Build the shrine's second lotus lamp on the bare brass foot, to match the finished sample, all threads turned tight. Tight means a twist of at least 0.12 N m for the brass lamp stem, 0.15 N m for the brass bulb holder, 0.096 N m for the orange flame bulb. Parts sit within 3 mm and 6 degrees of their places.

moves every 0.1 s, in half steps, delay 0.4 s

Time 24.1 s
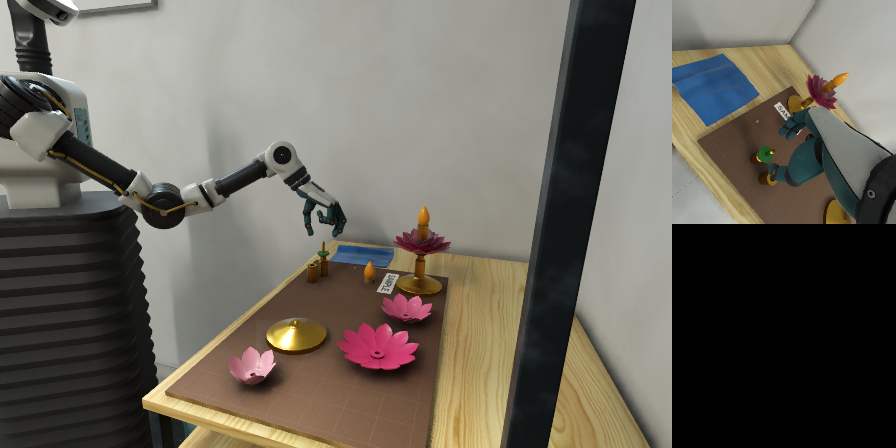C515 R493568487500600500600500502048t515515624i524578625m506578625r490540566l479539560e395548473

R498566502
R496574502
R496572502
R496554502
R498532502
hold
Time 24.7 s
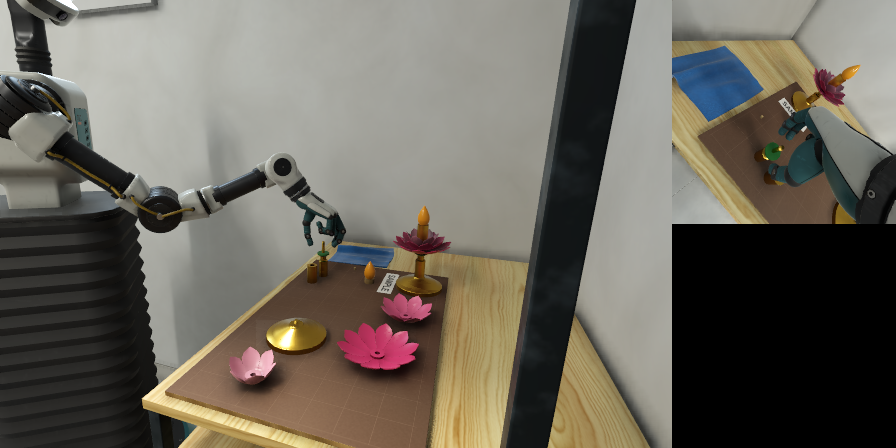C515 R493579487500600500600500502048t515515624i524578625m506578625r490540566l479539560e393552472

R498502500
hold
hold
hold
Rt500512500i500488500m500489500
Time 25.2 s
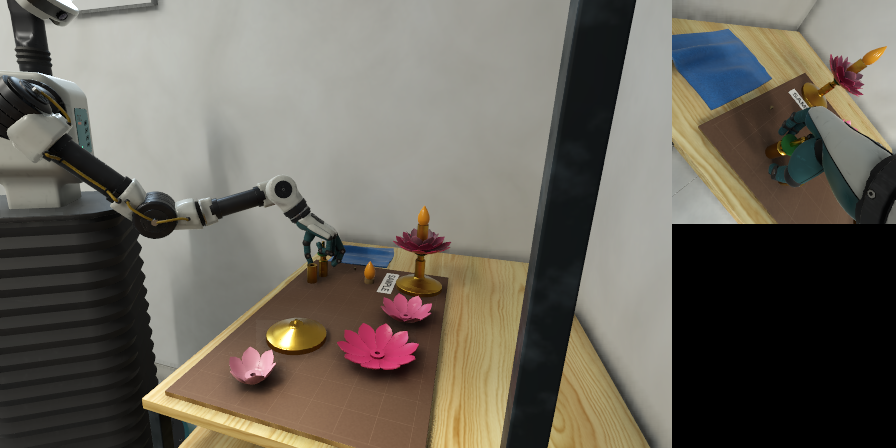C515 R492589487500600500600500502048t515515624i524578625m506578625r490540566l479539560e391554471

hold
Rt500512500i500488500m500488500
Rt500510500m500490500
Rt500504500i500495500m500496500
Rt500502500i500495500m500501500
Rt500501499i500498499m500498499r500500499l500500499
R496498502t501506498i499497498m500496498r500500497l500500498
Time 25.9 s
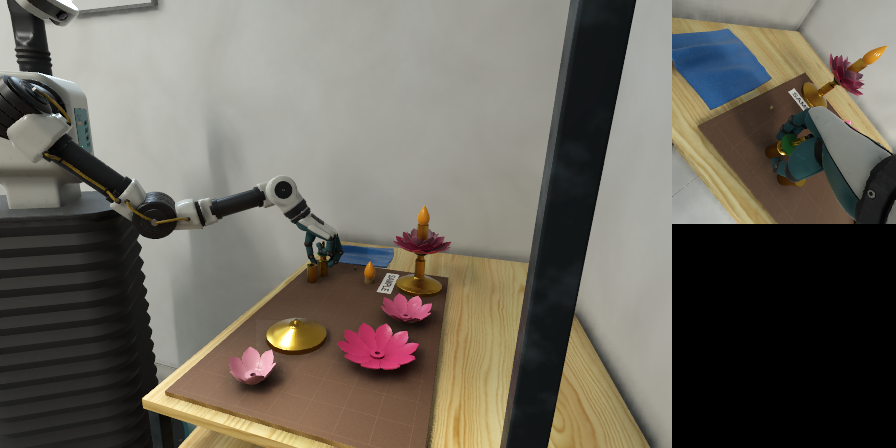C515 R492589487500600500600500502024t515527624i524566625m506566625r490540566l479539560e391554471

Rt501505499i499498499m500496499l501500497
Rm500498500r500500497
R498494502m500498500r500500497l501501497
R498490502t500506498i500496499m500497499r500500497
R498486502r500500497l500500498
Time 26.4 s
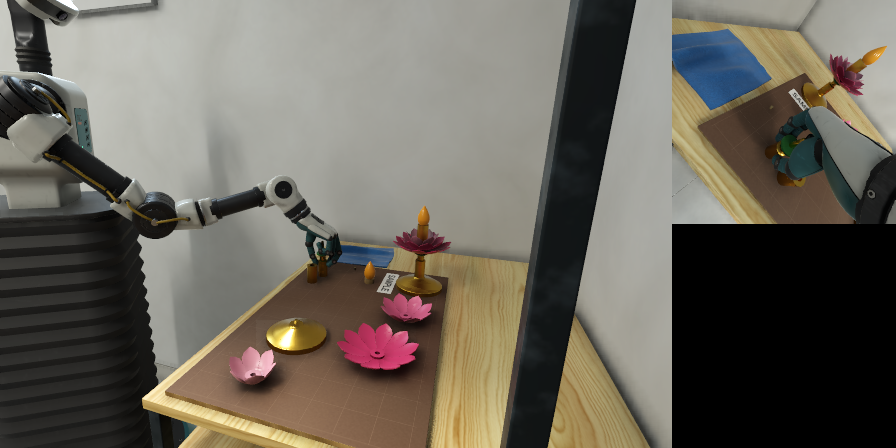C515 R492589487500600500600500502019t515530624i524564625m506564625r490540565l478539559e391554471

R498482502t500507498i499495499m500495498r500500497l500500498
R498478502l500500498
R496476500r500501497l500501498
R498472500l500501498
R498470502t501509498i499495499
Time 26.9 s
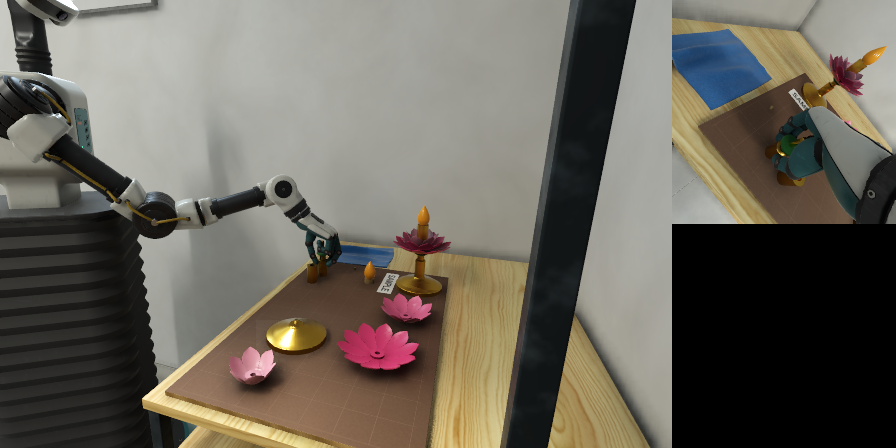C515 R492588487500600500600500502018t515530624i524564625m506564625r490540561l479540555e391554471

R498468502498500500500t501510497m500495498r500501499l500501499
R496468502t501508498i500495499m500495499l500501499
R498472500i500495498r500501499
R498480500r500501499
Rt500508498i499495498m500495498
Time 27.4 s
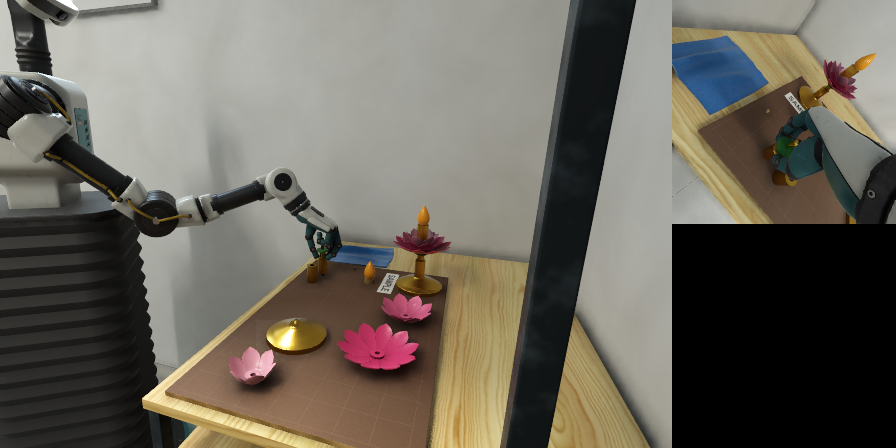C515 R492582487500600500600500502013t515533623i523562625m506562625r490541557l478541552e392552472

Rr499501499
hold
R496492502
R496474498
R496452490
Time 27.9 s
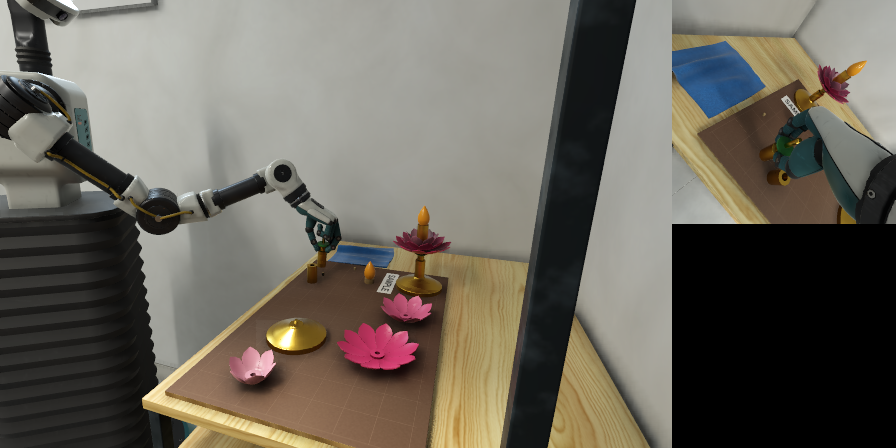C515 R492579487500600500600500502012t515534623i524561625m506561625r490542556l478542551e393552472

R495432470
R491428450
R488432426
R486444408
R484460396
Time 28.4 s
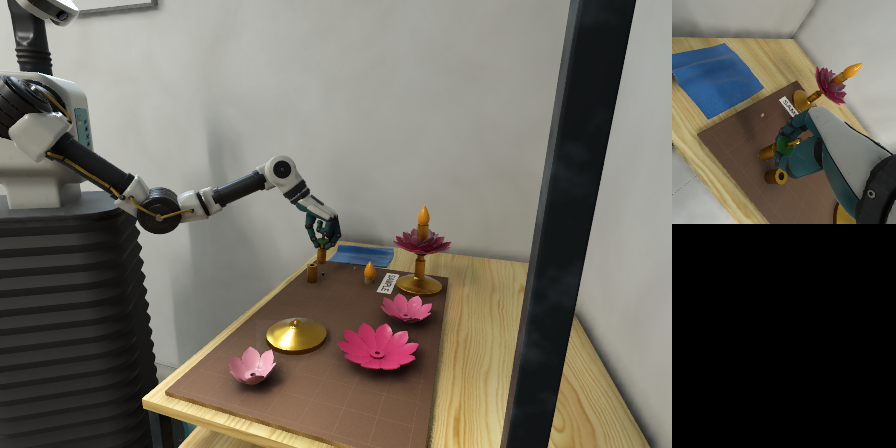C515 R492572485500600500600500502012t515534623i524561625m506561625r489543556l478542551e394551471

R484470390
R482480392
R482486392
R482494388
R484500388
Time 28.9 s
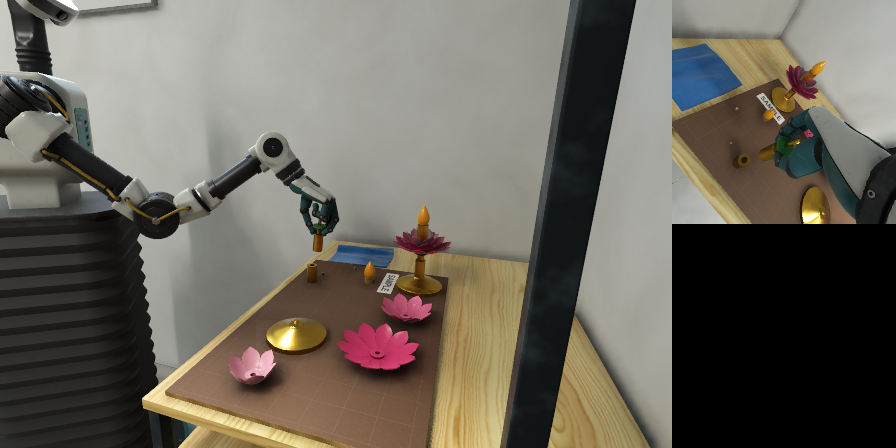C515 R490561465500600500600500502012t515534623i524561625m507561625r489543556l478542551e397553456

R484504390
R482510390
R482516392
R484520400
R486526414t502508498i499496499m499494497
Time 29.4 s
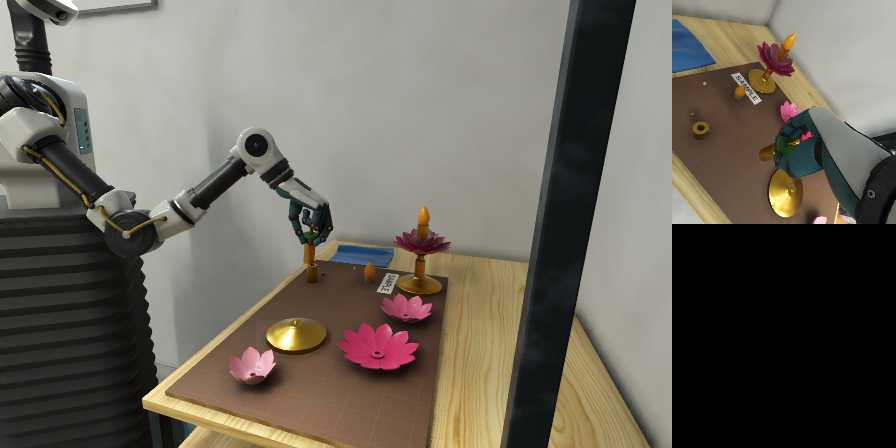C515 R487560438500600500600500502012t515534623i524561625m507561625r489543556l478542551e395555429

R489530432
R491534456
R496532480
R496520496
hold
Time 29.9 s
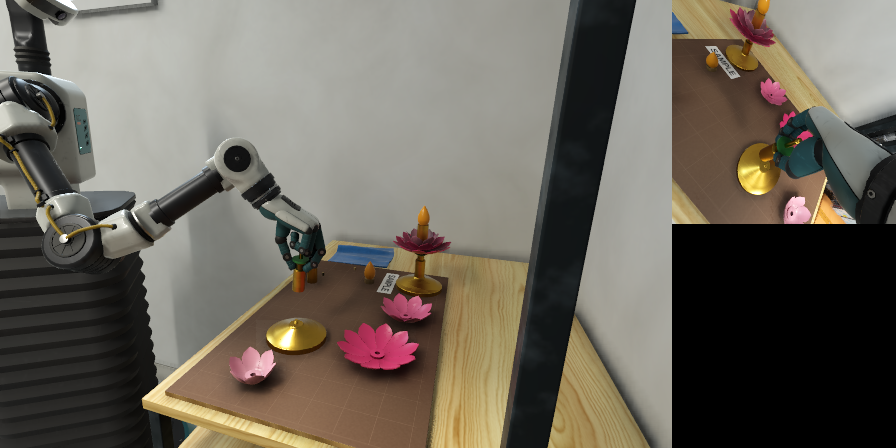C515 R483567412500600500600500502012t516534623i523561625m506561625r489543556l478542551e386552404

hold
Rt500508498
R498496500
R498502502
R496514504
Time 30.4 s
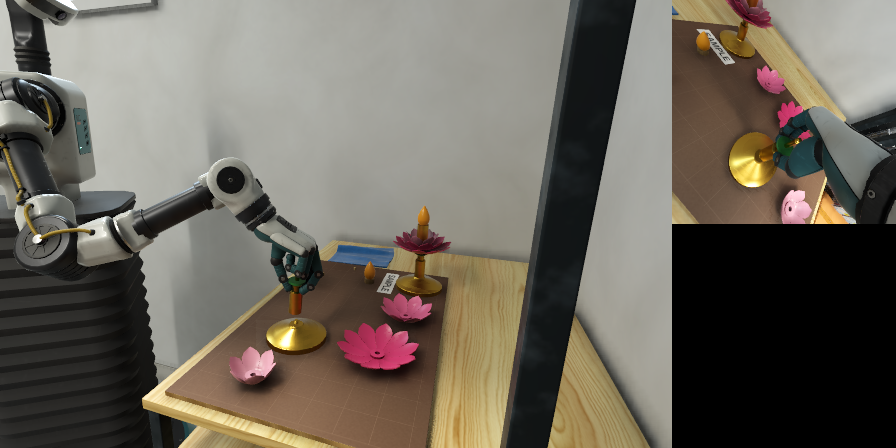C515 R483572409500600500600500502012t516534623i523561625m506561625r489543556l478542551e384552401

R494518504
R494516502
R496508502
R498508502
R498506502
